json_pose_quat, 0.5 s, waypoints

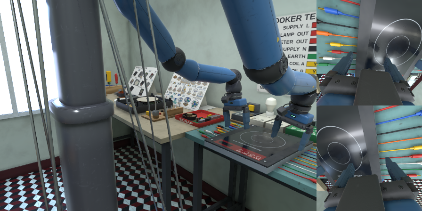R 597 -142 71, 0 18 -98, 0 -98 -18, 94. L 596 86 70, 0 -17 -98, -1 -98 17, 94. Base. Camera -249 -516 412, 54 80 -24, 83 -56 -2
{"right": {"position": [0.597, -0.142, 0.071], "rotation": [0.091, -0.996, -0.001, -0.001], "gripper": 0.094}, "left": {"position": [0.596, 0.086, 0.070], "rotation": [0.087, 0.996, -0.005, 0.000], "gripper": 0.094}, "base": [0.000, 0.000, 0.000]}

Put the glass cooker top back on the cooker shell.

{"right": {"position": [0.597, -0.129, 0.035], "rotation": [0.091, -0.996, -0.002, -0.001]}, "left": {"position": [0.598, 0.081, 0.036], "rotation": [0.090, 0.996, -0.002, -0.001]}}
